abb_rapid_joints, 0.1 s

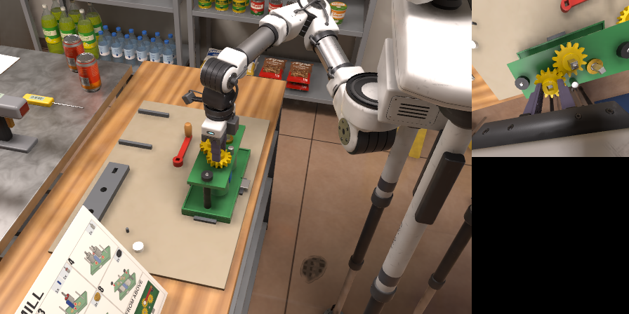R joints 66 106 -79 133 -71 87 74, 574 23 174, 0 0 -100, -10 -100 0, 29. Torso joints 678. Base. Camera 372 836 938, 14 -72 -68, -98 -22 3
MoveAbsJ [65.8,106.1,-78.8,133.4,-70.6,87.0,74.1], vmax, fine, tool0;
g_MoveTo 28.5;
Set_torso [678.3];
Set_base [0.0,0.0,0.0];

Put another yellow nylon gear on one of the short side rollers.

MoveAbsJ [65.8,105.9,-79.5,133.8,-71.2,86.5,74.4], vmax, fine, tool0;
g_MoveTo 0.0;
